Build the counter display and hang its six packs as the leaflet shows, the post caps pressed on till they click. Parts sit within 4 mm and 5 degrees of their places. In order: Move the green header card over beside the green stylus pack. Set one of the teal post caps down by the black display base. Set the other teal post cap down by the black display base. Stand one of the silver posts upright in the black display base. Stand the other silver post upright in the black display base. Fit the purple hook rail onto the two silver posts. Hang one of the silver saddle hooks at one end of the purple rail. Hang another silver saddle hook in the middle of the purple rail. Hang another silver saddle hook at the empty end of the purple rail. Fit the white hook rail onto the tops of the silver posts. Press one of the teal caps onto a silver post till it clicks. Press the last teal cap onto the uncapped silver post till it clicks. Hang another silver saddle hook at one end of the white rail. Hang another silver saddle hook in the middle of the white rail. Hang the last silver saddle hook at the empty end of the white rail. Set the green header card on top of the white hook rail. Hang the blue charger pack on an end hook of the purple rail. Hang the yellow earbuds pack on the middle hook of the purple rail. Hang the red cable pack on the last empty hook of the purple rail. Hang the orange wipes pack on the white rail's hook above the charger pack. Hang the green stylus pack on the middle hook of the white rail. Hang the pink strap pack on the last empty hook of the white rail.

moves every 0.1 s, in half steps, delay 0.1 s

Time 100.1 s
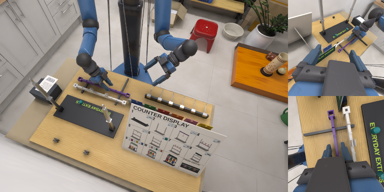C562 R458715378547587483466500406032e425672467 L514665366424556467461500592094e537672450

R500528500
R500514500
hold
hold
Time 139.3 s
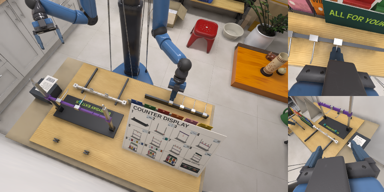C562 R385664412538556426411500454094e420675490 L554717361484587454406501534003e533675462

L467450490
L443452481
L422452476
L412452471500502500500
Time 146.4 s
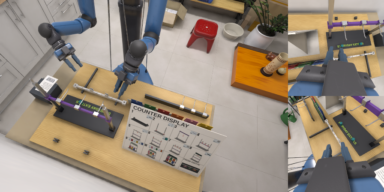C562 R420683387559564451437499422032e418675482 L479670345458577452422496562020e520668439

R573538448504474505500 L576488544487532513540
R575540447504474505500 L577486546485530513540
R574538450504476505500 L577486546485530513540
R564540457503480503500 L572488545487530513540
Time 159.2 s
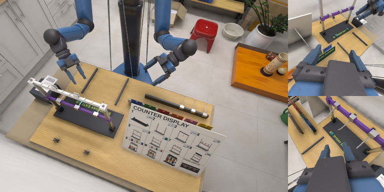C562 R426680365542570442420499440044e418672469 L513664366424556467461500592093e537672450

R471588457502520499500
R471580446501516502500
R476570453501512502500
R485560469500508500500
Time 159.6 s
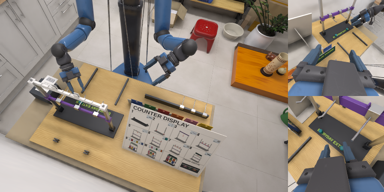C562 R419700357532571437411500454044e418673471 L513664366424556467460500592093e537672450

R493544485
R499528496
R500512500
hold
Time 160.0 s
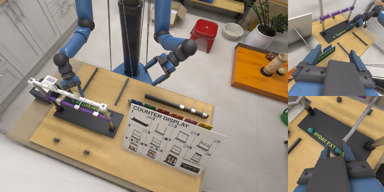C562 R417710353530571436410500457044e418672469 L513664366424556467460500592093e537672450

hold
hold
hold
R500500500
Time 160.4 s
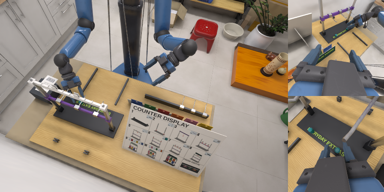C562 R417711353530571436410500457044e418672469 L513664365424556467460500592093e537672450

R500508500
R500518500
R500528500
R500532500
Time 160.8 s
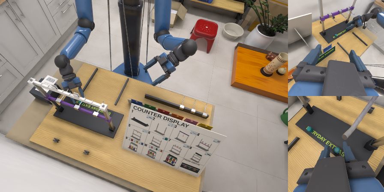C562 R417714353530571436410500457044e418672469 L513664366424556467460500592093e537672450

R500528500
R500520500
R500510500
hold
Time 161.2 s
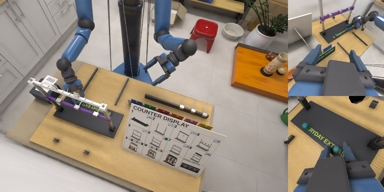C562 R417719353530571436410500457044e418672468 L513664365424556467460500592093e537672450

hold
R500500500502500499460
R500500500502500499460
R498500501500500500460
hold
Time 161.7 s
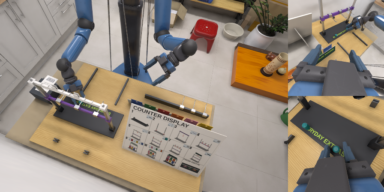C562 R417719353530571436410500457044e417672468 L513664366424556467460500592093e537672450

hold
R501498502500500500466
hold
hold
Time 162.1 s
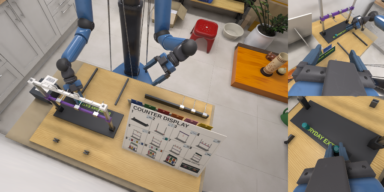C562 R417719353530571436410500457021e417672468 L513664366424556467460500592093e537672450

hold
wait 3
R499488498
R499474498
R499460498
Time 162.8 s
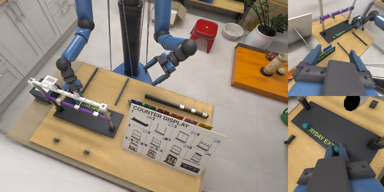C562 R417718353530571436410500457021e417672468 L513664366424556467460500592093e537672450

R499452503
R494442515
R488434527
R485422537498498501500
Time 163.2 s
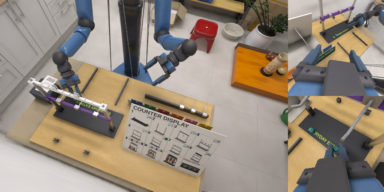C562 R416706355530571436410500457021e418672469 L513664365424556467461500592093e537672450

R482414542
R478408535498498501500
R479406524498498501500
R478406510498500501500
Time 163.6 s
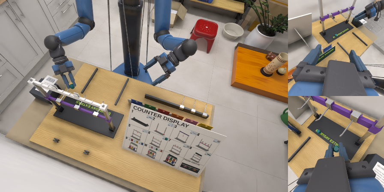C562 R412687363530570435410498456021e417673473 L513664366424556467461500592093e537672450

R478410497498500501500
R482428491
R488448489499500503500
R489450485
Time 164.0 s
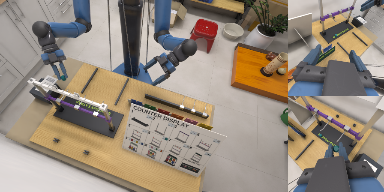C562 R407669363530570435410497456021e414671466 L513664365424556467460500592093e537672450

R485444482
R478430474
R471420465500502500500
R464418455502502499500
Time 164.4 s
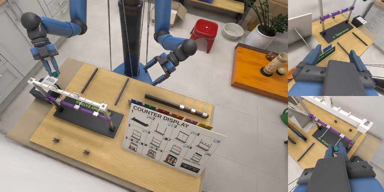C562 R403655358529570434410496457021e409667456 L513664366424556467460500592093e537672450

R462422450501500497500
R459428446501500497500
R459438448503502497500
R468456456
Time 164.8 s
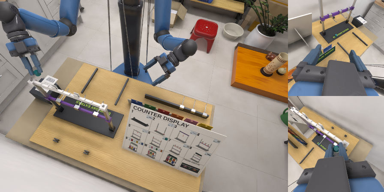C562 R394639347530570435410499457021e401655439 L513664365424556467460500592093e537672450

R477478470502500499500
R486500484
R494514494
R499514498
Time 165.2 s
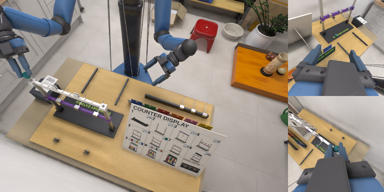C562 R390636341530571436410500457021e396648432 L513664365424556467460500592093e537672450

hold
hold
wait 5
R500504500
R500510500
